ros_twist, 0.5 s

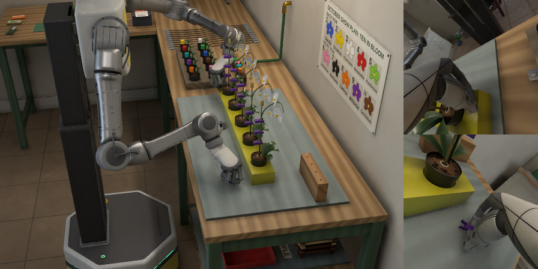R 445 -478 15, 0 0 -100, 57 -82 0, 1, tips 18 41 122, 19 66 123, 7 49 68, -11 46 60. L 527 148 64, 11 -17 -98, 87 50 1, 0, tips 19 -46 120, 20 -55 121, 7 -49 67, -11 -47 60. Base. Camera 133 -1901 1163, 12 83 -54, 99 -16 -2

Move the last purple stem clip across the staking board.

right_twist: {linear: {x: 0.001, y: 0.000, z: 0.000}, angular: {x: 0.00, y: 0.00, z: 0.00}}
right_gripper: {position: 0.013}
right_thumb: {thumb_x: -0.004, thumb_y: -0.022, thumb_z: 0.000}
right_index: {index_x: -0.001, index_y: 0.019, index_z: 0.002}
right_middle: {middle_x: 0.000, middle_y: -0.002, middle_z: 0.009}
right_ring: {ring_x: 0.000, ring_y: -0.001, ring_z: 0.008}
left_twist: {linear: {x: 0.000, y: 0.000, z: 0.000}, angular: {x: 0.00, y: 0.00, z: 0.00}}
left_gripper: {position: 0.000}
left_thumb: {thumb_x: 0.000, thumb_y: 0.000, thumb_z: 0.000}
left_index: {index_x: 0.000, index_y: 0.000, index_z: 0.000}
left_middle: {middle_x: 0.000, middle_y: 0.000, middle_z: 0.000}
left_ring: {ring_x: 0.000, ring_y: 0.000, ring_z: 0.000}
cmd_vel: {linear: {x: 0.000, y: 0.000}, angular: {z: 0.000}}
